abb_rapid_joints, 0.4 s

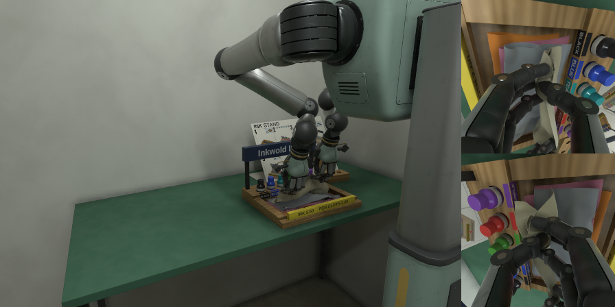R joints 87 17 -125 125 -66 -40 15, 385 -92 101, 32 1 -95, -95 0 -32, 0, tips 0 5 141, 23 0 143, 0 22 146, -23 -4 145. L joints 86 7 -128 124 -68 -42 25, 357 66 85, 33 0 -94, 94 -1 33, 0, tips 0 9 142, 23 5 143, 0 -9 146, -23 4 145. Torso joints 850. Base. Camera -445 653 490, 88 -40 -26, -42 -91 -3
T_ROB_R: MoveAbsJ [87.3,17.4,-124.9,124.6,-65.6,-40.1,14.5], vmax, fine, tool0;
T_ROB_R: g_MoveTo 0.0;
T_ROB_R: Set_thumb [0.0,4.8,141.2];
T_ROB_R: Set_index [23.0,0.0,143.5];
T_ROB_R: Set_middle [0.0,22.2,146.0];
T_ROB_R: Set_ring [-23.0,-4.3,144.8];
T_ROB_L: MoveAbsJ [86.0,7.1,-128.3,123.5,-67.6,-41.7,25.4], vmax, fine, tool0;
T_ROB_L: g_MoveTo 0.1;
T_ROB_L: Set_thumb [0.0,9.0,141.9];
T_ROB_L: Set_index [23.0,5.4,143.4];
T_ROB_L: Set_middle [0.0,-8.8,146.2];
T_ROB_L: Set_ring [-23.0,4.2,144.6];
Set_torso [849.8];
Set_base [0.0,0.0,0.0];

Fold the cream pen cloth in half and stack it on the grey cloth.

T_ROB_R: MoveAbsJ [89.1,19.0,-123.2,123.1,-64.8,-36.2,10.9], vmax, fine, tool0;
T_ROB_R: Set_thumb [0.0,10.6,137.9];
T_ROB_R: Set_index [23.0,-0.4,143.9];
T_ROB_R: Set_middle [0.0,16.0,144.7];
T_ROB_R: Set_ring [-23.0,-7.8,142.9];
T_ROB_L: MoveAbsJ [87.1,8.6,-127.4,123.3,-66.5,-40.3,23.0], vmax, fine, tool0;
T_ROB_L: g_MoveTo 0.0;
T_ROB_L: Set_thumb [0.0,2.8,139.1];
T_ROB_L: Set_index [23.0,5.6,143.4];
T_ROB_L: Set_middle [0.0,-2.0,143.7];
T_ROB_L: Set_ring [-23.0,7.3,142.9];
Set_base [0.0,0.1,0.0];
